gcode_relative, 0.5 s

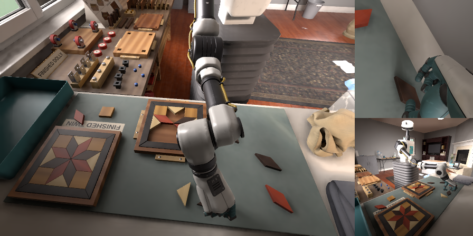R 700 -223 32, 0 0 -100, 90 44 0, 22, tips 17 21 107, 17 73 108, 6 44 74, -10 40 66, -22 39 60. Base. Camera 811 -340 538, -63 6 -77, 8 100 1

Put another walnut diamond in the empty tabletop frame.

G91 G1 X0.5 Y-0.6 Z0.0 A0.5 B-0.3 C0.1 S22.0
